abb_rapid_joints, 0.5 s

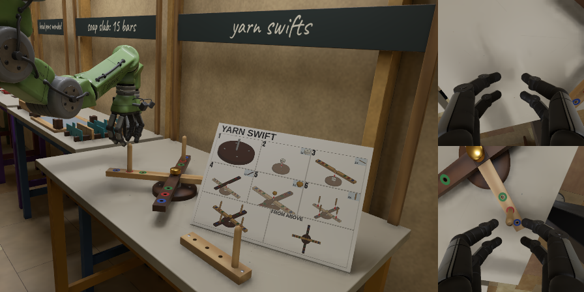R joints -40 -21 65 67 122 145 -44, 370 49 167, -1 1 -100, -89 -45 0, 38, tips 18 -28 147, 18 26 147, -18 25 147, -18 -25 147. L joints 7 -21 59 68 129 135 -156, 453 246 125, 0 0 -100, -14 -99 0, 34, tips 18 25 147, 18 -25 146, -18 -25 147, -18 25 146. Torso joints 827. Base. Camera 43 -1011 470, 53 81 -27, 85 -53 7
T_ROB_R: MoveAbsJ [-40.1,-21.2,65.5,67.3,122.4,145.4,-44.5], vmax, fine, tool0;
T_ROB_R: g_MoveTo 38.2;
T_ROB_R: Set_thumb [18.4,-28.4,146.7];
T_ROB_R: Set_index [18.4,25.8,146.6];
T_ROB_R: Set_middle [-18.4,24.9,146.5];
T_ROB_R: Set_ring [-18.4,-25.1,146.6];
T_ROB_L: MoveAbsJ [7.3,-20.9,59.4,67.8,129.3,135.4,-156.2], vmax, fine, tool0;
T_ROB_L: g_MoveTo 33.9;
T_ROB_L: Set_thumb [18.1,24.9,146.9];
T_ROB_L: Set_index [18.4,-25.0,146.4];
T_ROB_L: Set_middle [-18.4,-25.0,146.6];
T_ROB_L: Set_ring [-18.4,25.0,146.3];
Set_torso [826.6];
Set_base [0.0,0.0,0.0];

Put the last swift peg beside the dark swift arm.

T_ROB_R: MoveAbsJ [-25.8,-31.7,77.4,67.4,118.9,149.4,-61.8], vmax, fine, tool0;
T_ROB_R: g_MoveTo 36.7;
T_ROB_R: Set_thumb [18.4,-27.0,146.7];
T_ROB_R: Set_index [18.4,27.1,146.6];
T_ROB_R: Set_middle [-18.4,25.6,146.6];
T_ROB_R: Set_ring [-18.4,-26.1,146.5];
T_ROB_L: g_MoveTo 33.8;
T_ROB_L: Set_index [18.4,-25.6,146.4];
T_ROB_L: Set_middle [-18.4,-24.9,146.7];
T_ROB_L: Set_ring [-18.4,25.6,146.1];
